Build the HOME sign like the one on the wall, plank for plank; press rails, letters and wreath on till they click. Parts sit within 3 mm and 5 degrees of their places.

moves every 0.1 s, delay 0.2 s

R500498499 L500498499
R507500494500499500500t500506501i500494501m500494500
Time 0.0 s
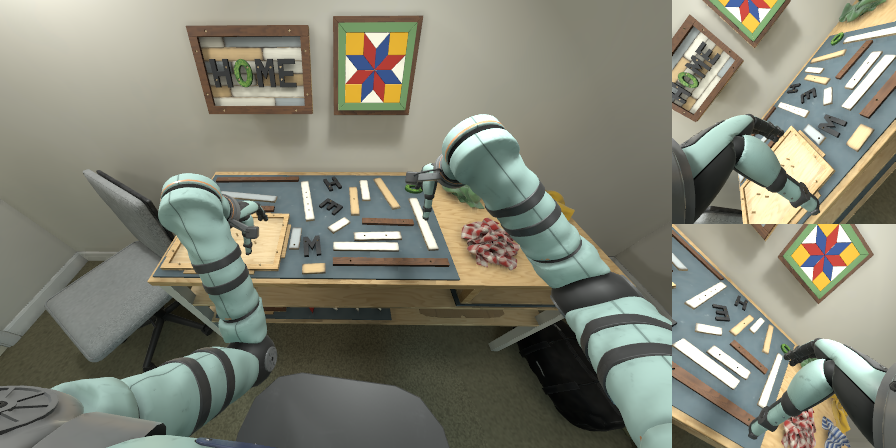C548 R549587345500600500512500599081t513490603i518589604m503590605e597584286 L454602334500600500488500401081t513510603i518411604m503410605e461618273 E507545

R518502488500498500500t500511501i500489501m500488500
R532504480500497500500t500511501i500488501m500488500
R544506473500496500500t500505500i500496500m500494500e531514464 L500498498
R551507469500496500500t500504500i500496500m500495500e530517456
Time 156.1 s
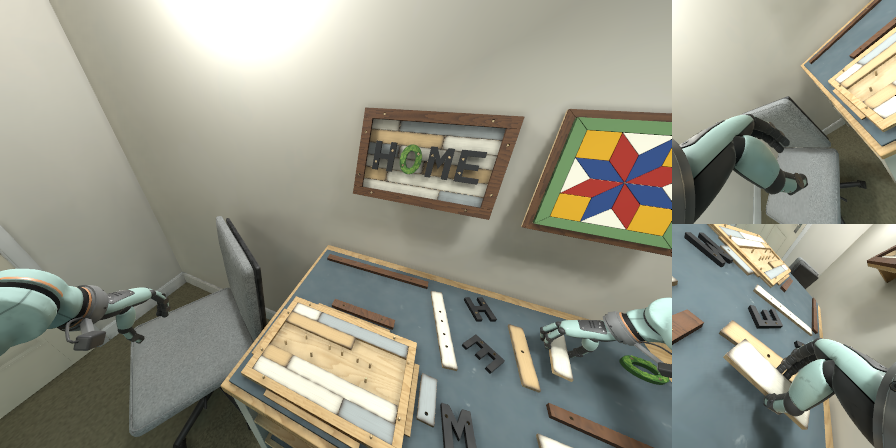C533 R639641326498600501417498556030t512517604i518559605m504560606e628588251 L410605318500600500483500401042t513488605i518433605m504433605e371581233 E500527

hold
hold
hold
hold
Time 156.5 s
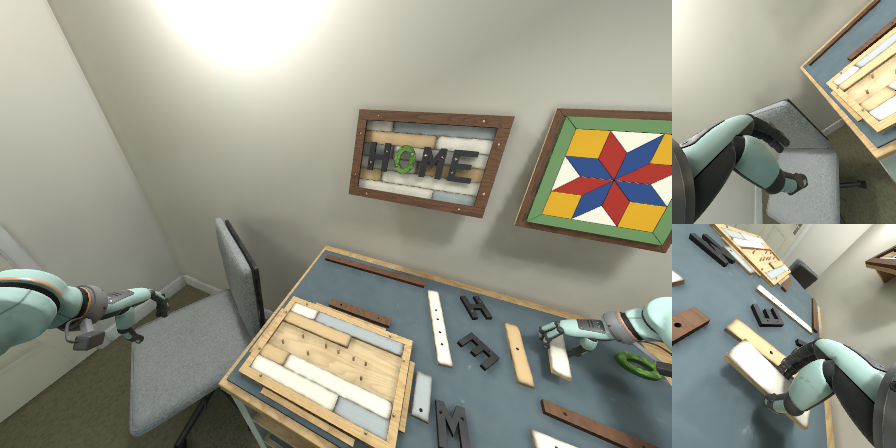C533 R637642327498600501417498556030t512517604i518559605m504560606e625588254 L409605319500600500483500401042t513488605i518433605m504433605e368582235 E500527

hold
hold
R491492499500504499500
R480486500501508499500
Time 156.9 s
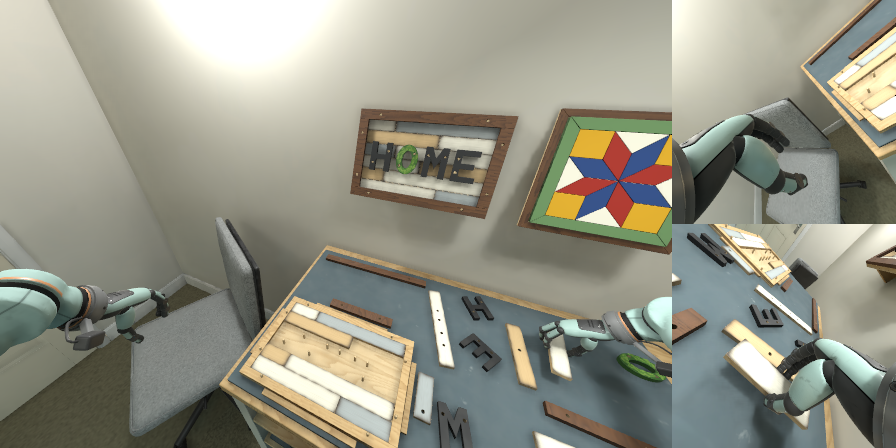C533 R638642327498600501417498556030t512517604i518559605m504560606e626588253 L409605318500600500483500401042t513488605i518433605m504433605e369582234 E500527

R470489499502511499500
R462494498502514498500
R453497498502517498500
R446499499503521498500
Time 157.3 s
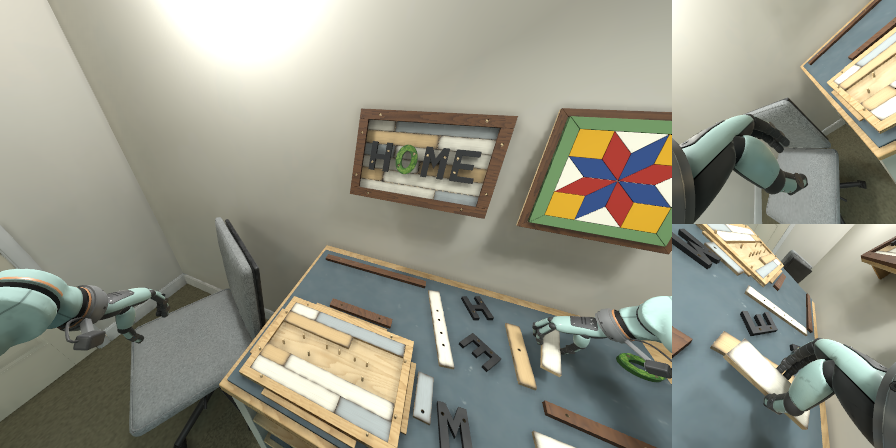C533 R630638327500600502424499565030t512517604i518559605m504560606e629588244 L409605318500600500483500401042t513488605i518433605m504433605e369582234 E500527

R441500499504522499500e502501485
R437499498505522499500e496512493
R437499498505523499500e488527501
R438498499506523500500e477541508
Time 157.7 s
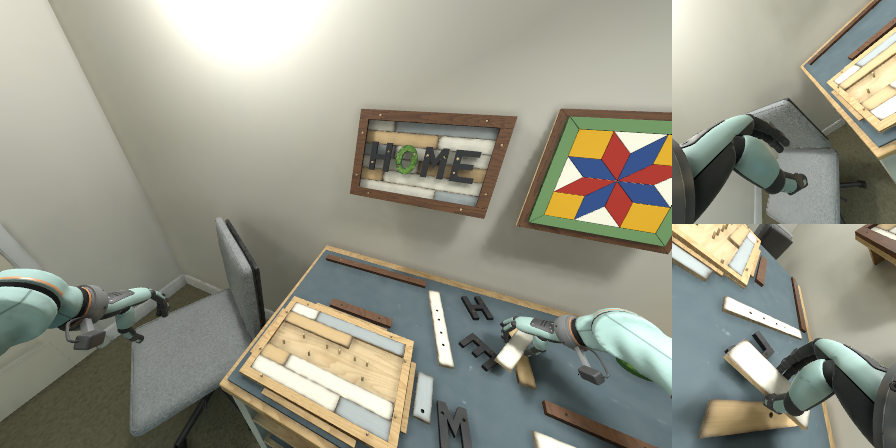C533 R607638327505600505446499584030t512517604i518559605m504560606e631587235 L409605318500600500483500401042t513488605i518433605m504433605e369582234 E500527

R440498500506523500500e466551514
R440498500506524500500
R440498500507524500500
R440498499507523499500
